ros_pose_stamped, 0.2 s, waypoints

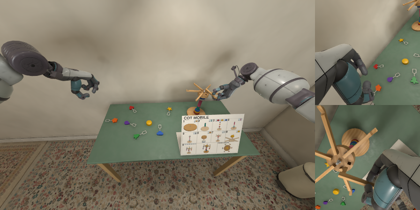R 743 -427 311, -7 93 -35, -2 -35 -94, 0, tips 24 43 132, 27 70 135, 9 56 78. L 618 331 446, 1 1 -100, -92 39 0, 8, tips 24 -38 133, 26 -78 135, 9 -54 92. Base. Head -2 43. Camera 160 -3 789, 73 -3 -69, -4 -100 0
right_pose: {position: {x: 0.7429, y: -0.4269, z: 0.3113}, orientation: {x: -0.821, y: -0.012, z: 0.037, w: 0.569}}
right_gripper: {position: 0.0000}
right_thumb: {thumb_x: 0.0244, thumb_y: 0.0428, thumb_z: 0.1324}
right_index: {index_x: 0.0271, index_y: 0.0702, index_z: 0.1354}
right_middle: {middle_x: 0.0090, middle_y: 0.0563, middle_z: 0.0784}
left_pose: {position: {x: 0.6184, y: 0.3315, z: 0.4456}, orientation: {x: -0.552, y: 0.834, z: 0.001, w: 0.005}}
left_gripper: {position: 0.0076}
left_thumb: {thumb_x: 0.0239, thumb_y: -0.0381, thumb_z: 0.1330}
left_index: {index_x: 0.0264, index_y: -0.0782, index_z: 0.1352}
left_middle: {middle_x: 0.0086, middle_y: -0.0538, middle_z: 0.0925}
base: {forward: 0.0000, left: 0.0000, turn_left: 0.000}
head: {pan: -0.042, tilt: 0.756}

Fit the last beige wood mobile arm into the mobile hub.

right_pose: {position: {x: 0.7428, y: -0.4284, z: 0.3093}, orientation: {x: -0.821, y: -0.014, z: 0.038, w: 0.569}}
right_thumb: {thumb_x: 0.0254, thumb_y: 0.0482, thumb_z: 0.1298}
right_index: {index_x: 0.0281, index_y: 0.0651, index_z: 0.1326}
right_middle: {middle_x: 0.0090, middle_y: 0.0564, middle_z: 0.0785}
left_pose: {position: {x: 0.6184, y: 0.3312, z: 0.4455}, orientation: {x: -0.552, y: 0.834, z: 0.001, w: 0.005}}
left_gripper: {position: 0.0074}
left_thumb: {thumb_x: 0.0239, thumb_y: -0.0382, thumb_z: 0.1330}
left_index: {index_x: 0.0264, index_y: -0.0781, index_z: 0.1353}
left_middle: {middle_x: 0.0086, middle_y: -0.0538, middle_z: 0.0926}
base: {forward: 0.0000, left: -0.0001, turn_left: 0.000}
